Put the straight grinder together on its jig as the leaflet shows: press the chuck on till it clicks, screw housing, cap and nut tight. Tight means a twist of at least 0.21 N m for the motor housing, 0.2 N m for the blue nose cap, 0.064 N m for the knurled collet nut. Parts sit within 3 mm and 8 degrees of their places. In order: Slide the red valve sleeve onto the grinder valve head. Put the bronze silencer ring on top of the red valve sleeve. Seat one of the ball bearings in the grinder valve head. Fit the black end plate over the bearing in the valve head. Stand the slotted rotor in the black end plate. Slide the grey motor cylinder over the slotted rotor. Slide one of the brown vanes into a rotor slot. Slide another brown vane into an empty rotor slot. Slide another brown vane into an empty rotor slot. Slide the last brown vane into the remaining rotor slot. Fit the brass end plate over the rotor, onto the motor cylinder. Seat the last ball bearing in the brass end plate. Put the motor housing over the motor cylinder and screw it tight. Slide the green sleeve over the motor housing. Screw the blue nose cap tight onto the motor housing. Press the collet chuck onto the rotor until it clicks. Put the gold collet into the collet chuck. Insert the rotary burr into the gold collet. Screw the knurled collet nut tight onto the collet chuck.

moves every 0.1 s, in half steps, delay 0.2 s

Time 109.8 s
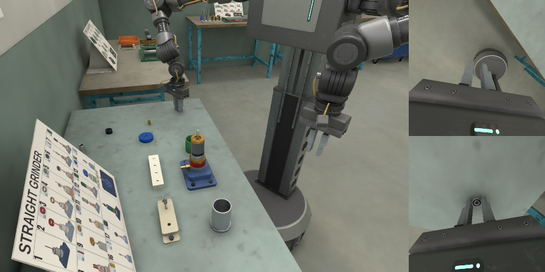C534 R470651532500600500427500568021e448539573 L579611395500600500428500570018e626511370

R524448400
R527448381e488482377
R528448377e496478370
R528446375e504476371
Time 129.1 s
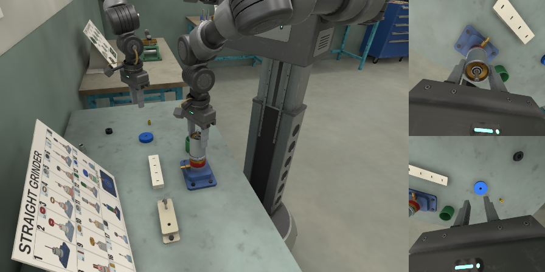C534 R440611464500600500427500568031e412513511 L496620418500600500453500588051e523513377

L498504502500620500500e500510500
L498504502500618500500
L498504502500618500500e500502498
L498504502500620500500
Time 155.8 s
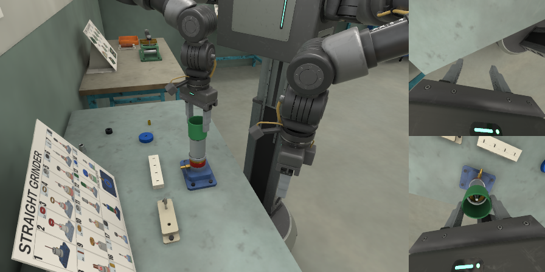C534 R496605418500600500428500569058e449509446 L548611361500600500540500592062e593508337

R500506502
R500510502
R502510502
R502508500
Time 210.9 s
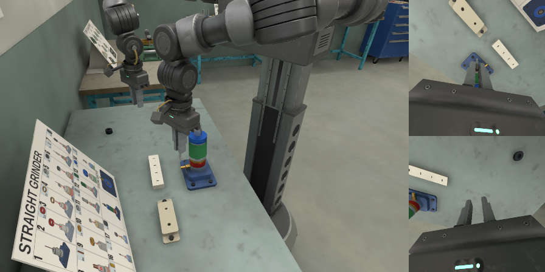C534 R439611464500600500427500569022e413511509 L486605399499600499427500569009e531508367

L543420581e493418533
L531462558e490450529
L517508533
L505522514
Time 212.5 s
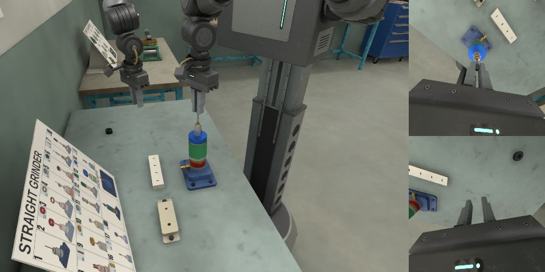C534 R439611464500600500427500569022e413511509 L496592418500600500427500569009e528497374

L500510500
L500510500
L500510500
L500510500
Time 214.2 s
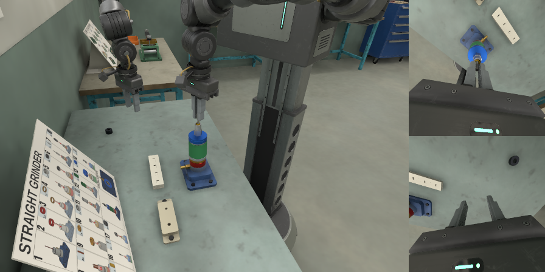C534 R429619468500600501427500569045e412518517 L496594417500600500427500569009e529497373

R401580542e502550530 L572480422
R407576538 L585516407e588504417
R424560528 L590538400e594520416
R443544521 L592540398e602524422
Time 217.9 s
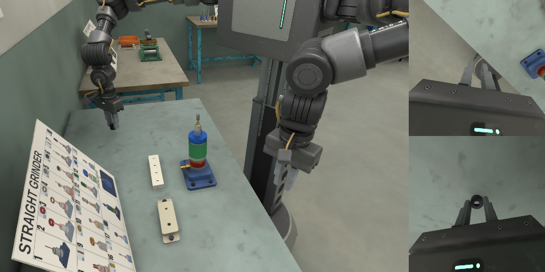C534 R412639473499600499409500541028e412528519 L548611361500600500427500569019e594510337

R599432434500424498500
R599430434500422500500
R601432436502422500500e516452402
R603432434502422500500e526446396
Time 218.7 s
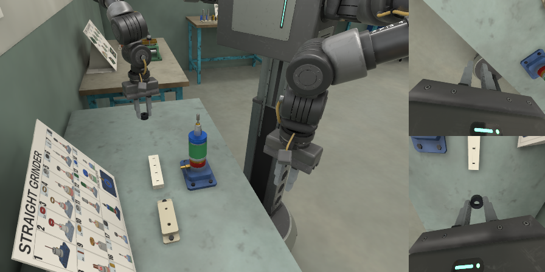C534 R452611446499600499422499438028e419510485 L548611361500600500427500569019e594510337

R601430436502424498500e571432404
R601430436502422500500e575430412
R597432434500424500500e580436421
R599432436500424500500
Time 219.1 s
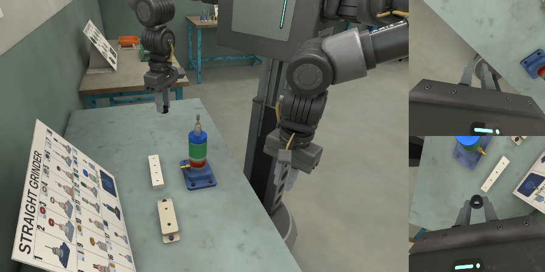C534 R472597433500600500465500406028e433496465 L548611361500600500427500569019e594510337

R595440438500426500500
R574476452500442500500
R550520468500462498500
R523546484500482498500
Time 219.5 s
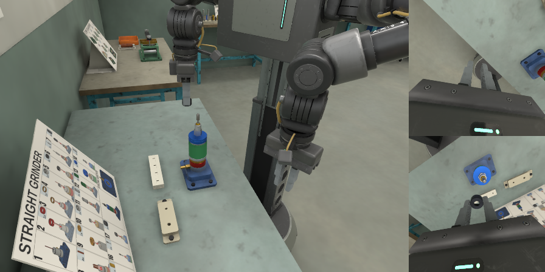C534 R492585421499600500517501401028e449487452 L548611361500600500427500569019e594510337

R506544494
R498528502
R498510502498500500500
hold
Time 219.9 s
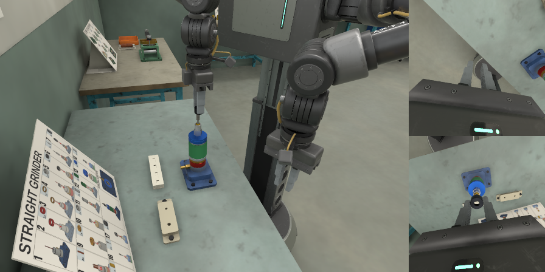C534 R496592417500600501528501404028e452494447 L548611361500600500427500569019e594510337

hold
R500500500
R498504500
R498508500
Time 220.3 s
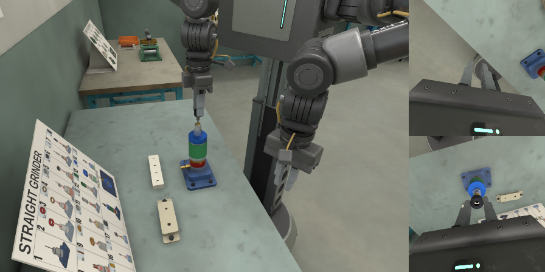C534 R496593418500600500529500404028e451494448 L548611361500600500427500569019e594510337

R498508500
R498508500
R500508500
R500508500
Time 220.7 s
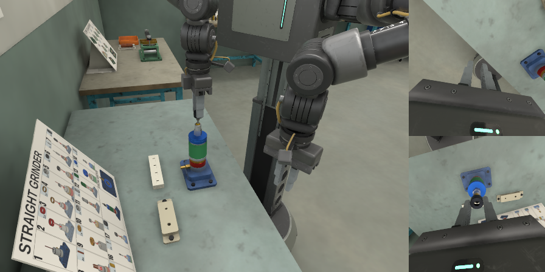C534 R496594418500600500529500404028e451495447 L548611361500600500427500569019e594510337

R500508500
R500510500
R500512502
R500512502
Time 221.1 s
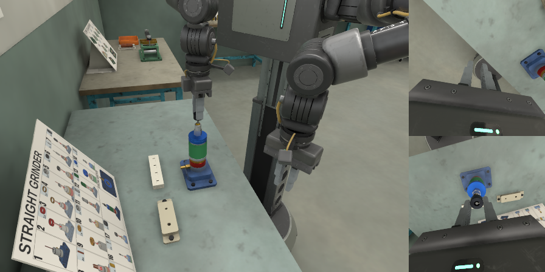C534 R496596417500600500528500404028e451497447 L548611361500600500427500569019e594510337

R500510500
R500510500
R500512500
R500512500
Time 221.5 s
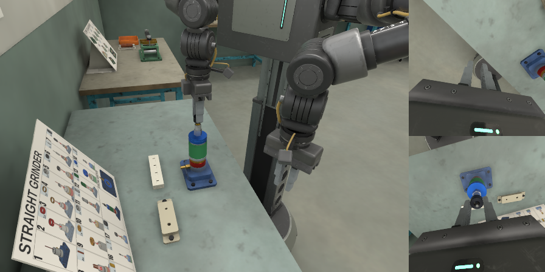C534 R496598417500600500528500404028e451498446 L548611361500600500427500569019e594510337

R500512500
R500512502
R500510502
R500506500
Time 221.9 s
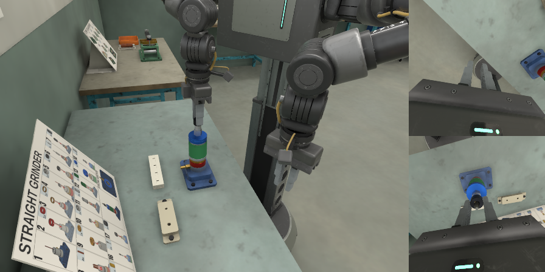C534 R496601417500600500529500404028e451501446 L548611361500600500427500569019e594510337

hold
hold
R500502500500508500500 L498500502502498500525
R500502500500546500500 L491498513509484493500
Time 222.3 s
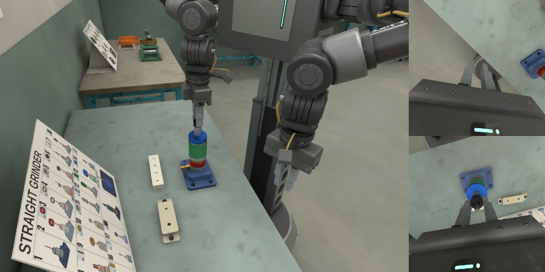C534 R496602418500600500529500404028e451501446 L548611361500600500427500569019e594510337

R500504500500588500500 L482496530519468484500
R500504500500612498500e492518503 L468494547532450477500
R500504500498618498500 L459494561544436476500
R500504500500620500500 L451492568553428480500
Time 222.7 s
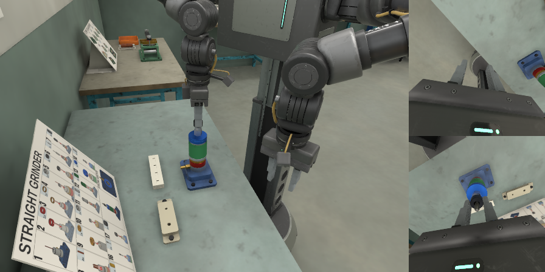C534 R496602418500600501489500401028e450503446 L546610365506599509418500557044e588510337

R502504498500620500500 L449490570557426483500
R502504498500620500500 L443490571557428491500
R500504500500620500500e500504500 L437490571558430499500
R500504500500620500500e506490498 L431492572557436507500
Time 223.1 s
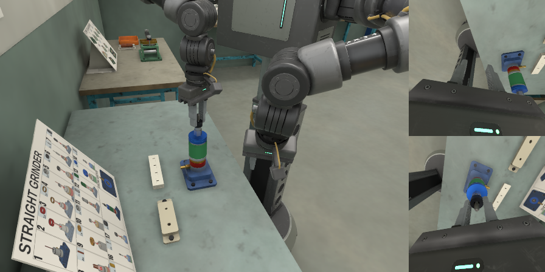C534 R496602418500600500420500440028e449507446 L536609379505588547401500511044e588520337

R500504500500620500500 L430492572553440512500
R500504500500618500500 L429494570547444516500e561588513
R500504500500618500500e502502498 L427496568546446520500e554590520
R500504500500618500500e502496498 L427496566542448525500
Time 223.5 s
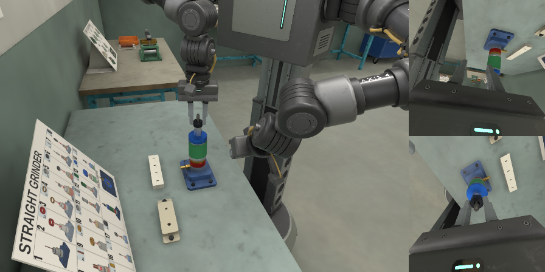C534 R496602418500600500402500519028e449507447 L522607393475564573405500468044e599537338

R500504500500620500500 L431496564538450527500
R500504500500620500500e498502500 L440494551532458526500
R498504500500618500500e506494498 L451496540524466522500
R498504500500618500500 L459502533513478513500
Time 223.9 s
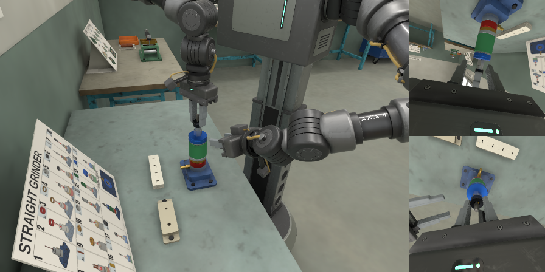C534 R496602418500600500447500585028e449507446 L508606407442537573422500438044e606555344

R498504500500620500500 L465510533
R498504500500620498500e502496500 L465512533
R498504500500620498500 L466514531
R500504500500620500500 L472510526
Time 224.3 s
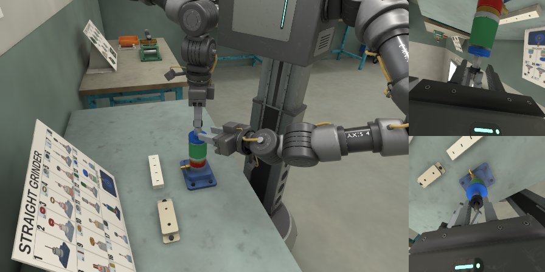C534 R496602418499600500525500597028e449507446 L500607414432526568430501429044e603564349

R500504500500620500500e498502500 L480508520
R500504500500618500500e504490498 L489504511
R500504500500616500500 L496502506500500500460
R500504500500590500500 L500500500500500500460
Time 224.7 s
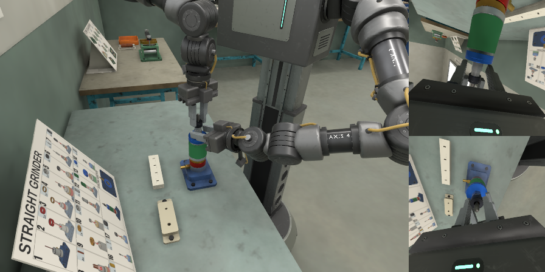C534 R496602417500600500588500547028e449506446 L495609419431526568430500429044e598567350

R500504500500558498500 L500500500500500500460
R500504502500528498500
R500504502500512500500 L500500500500500500470
hold
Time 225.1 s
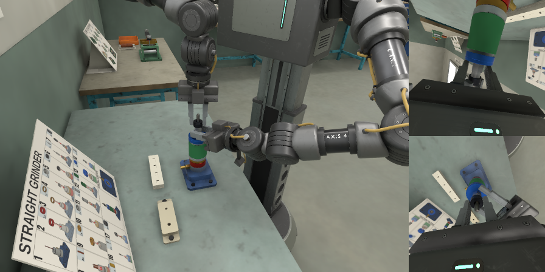C534 R496602417500600500600500494028e449508446 L495609419431526568430500429023e598567351

hold
hold
hold
R500500500
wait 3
R500500500500500500510
hold
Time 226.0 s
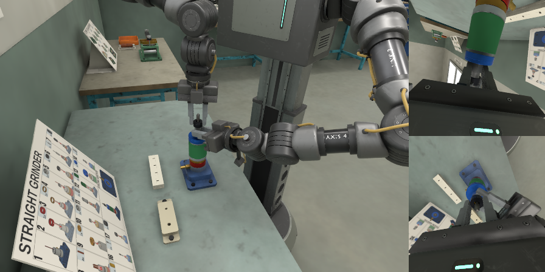C534 R496602417500600500600500492028e449508446 L495609419431526568430500429022e598567351

hold
hold
R500500502500482500500
R500500502500438500500
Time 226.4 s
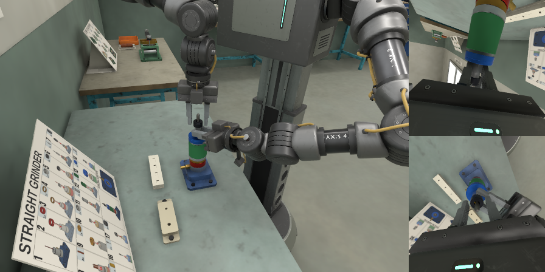C534 R496602417500600500600500492038e449508446 L495609419431526568430500429022e598567351

R500500502500398500500
R500500500500380500500e508476497
R500500500500376500500
R500500500500376500500
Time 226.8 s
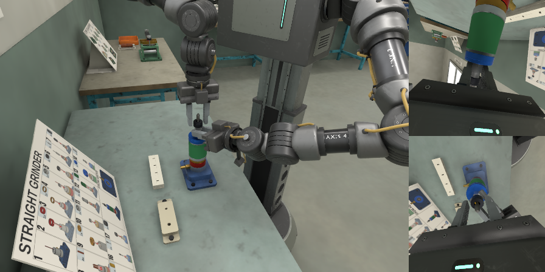C534 R496602418500600500587500549038e450506446 L495609419431526568430500429022e598567351

R502500502500376500500
R500500500500376500500e510474497
R500498500500376500500
R500498500498374500500
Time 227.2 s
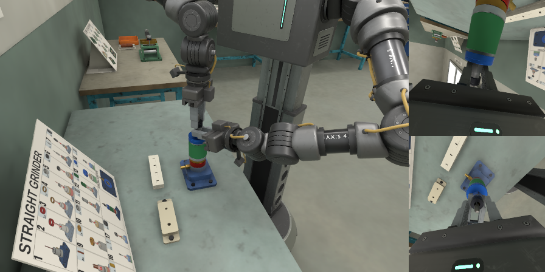C534 R496602418500600500520500598038e451502445 L495609419431526568430500429022e598567350

R502500500498376500500
R500500500500374500500e512478497
R500500500500376500500
R500498500500376500500
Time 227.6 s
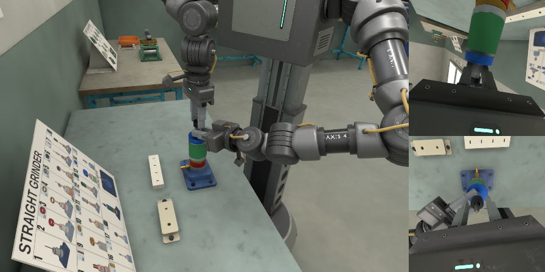C534 R496602417500600500437500578038e453497445 L495609419431526568430500429022e598567350

R500500502500376500500e514478497
R500500502500376500500
R500500502500376500500
R502498500498374500500e516478497
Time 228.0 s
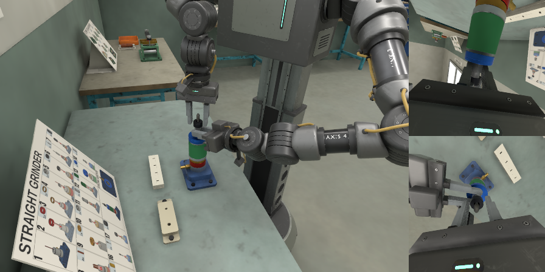C534 R496602418500600500400500503038e456493444 L495609419431526568430500429022e598567351

R500498500498376500500
R502500500500374500500e504490500
R500500500500376500500
R500500500500376500500
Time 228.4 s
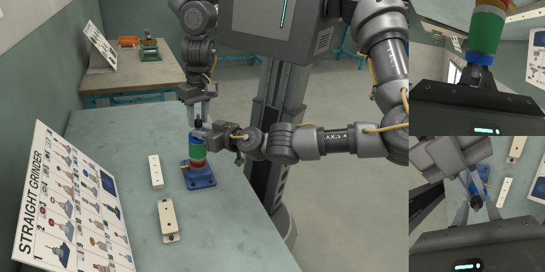C534 R496602417500600500433500425038e459490444 L495609419431526568430500429022e598567351

R500500502500376500500e498502500
R502500502500376500500
R500500500500388500500
R500500500500420500500
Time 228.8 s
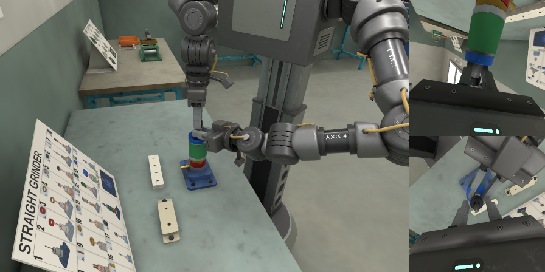C534 R496602418500600500514500401038e459489444 L495609419431526568430500429022e598567351

R500500500500452500483
R500498500500478500500
hold
hold
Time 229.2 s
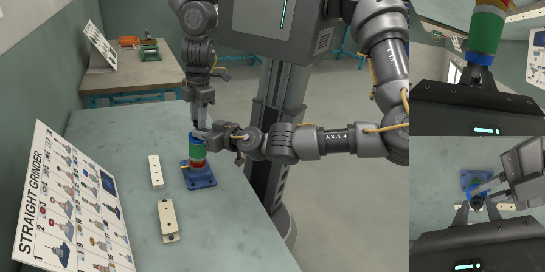C534 R496602417500600500553500415030e461488443 L495609419431526568430500429022e598567351

hold
hold
R502500500500518500500
R500500500500562500490
R500500500500604500500
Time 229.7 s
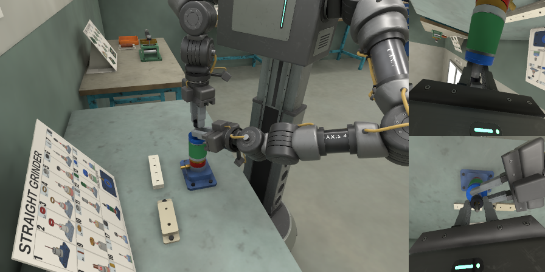C534 R496602418500600500549500413028e460488443 L495609419431526568430500429022e598567351

R500500500500622500500
R500500500500624500500
R502500500500624500500
R500500500500624500500e488518503
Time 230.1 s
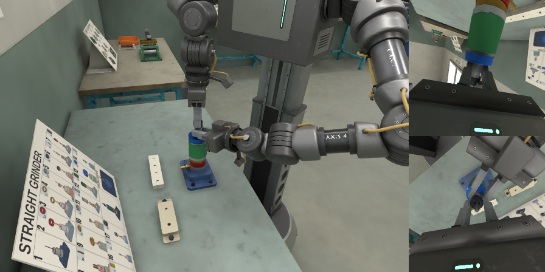C534 R496602418500600500474500403028e457493444 L495609419431526568430500429022e598567351

R500500500500626500500
R500500500500624500500
R500500500500626500500
R500500500500626500500
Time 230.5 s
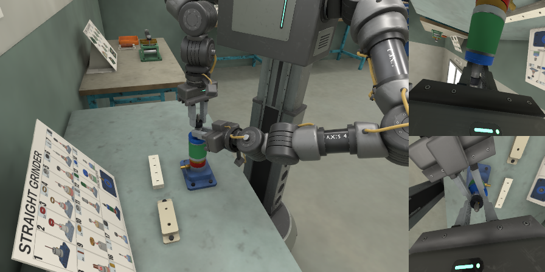C534 R496602418500600500410500457028e454497445 L495609419431526568430500429022e598567351

R500500500500624500500e490518503
R500500498500624500500
R500500498500626500500
R500500498500626500500
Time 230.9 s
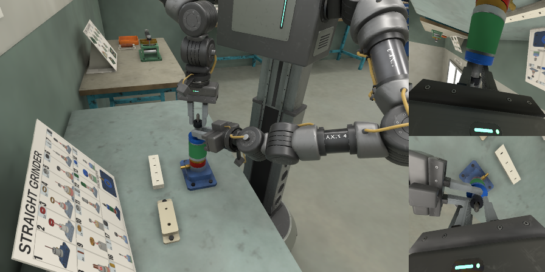C534 R496602418500600500409500542028e452501445 L495609419431526568430500429022e598567350

R500500500498624500500e492518503
R500500500498626500500
R500500500500624500500
R498500500500626500500
